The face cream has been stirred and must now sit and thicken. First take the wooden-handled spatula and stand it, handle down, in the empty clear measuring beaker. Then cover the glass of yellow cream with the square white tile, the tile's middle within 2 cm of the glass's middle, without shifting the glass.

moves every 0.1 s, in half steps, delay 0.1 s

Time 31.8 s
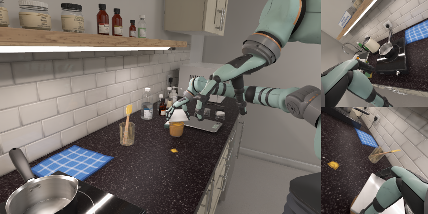C518 R526594497500600491401499486081t513484600i519593603m503591605e622559506 L530533347500600500595500530081t513510603i518411604m503410605e602505298

R504502499489500500500
R504506500482500498500
R504510500477500501500
R504514500474500499500
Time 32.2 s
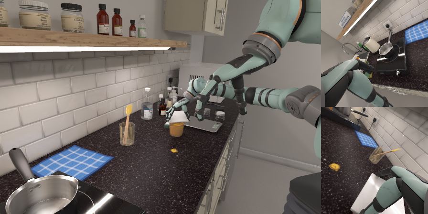C518 R527595496501599483401498486081t513484600i519593603m503591605e622561506 L530533347500600500595500530081t513510603i518411604m503410605e602505298

R504514500476500499500
R504514500483502500500
R504510499489502500500
R504506499496500500500i497483505m502490501
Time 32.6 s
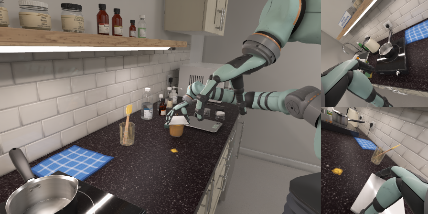C518 R527599496501594466401496487081t513484600i519593603m503591605e621567504 L530533347500600500595500530081t513510603i518411604m503410605e602505298

R504502499
hold
hold
hold
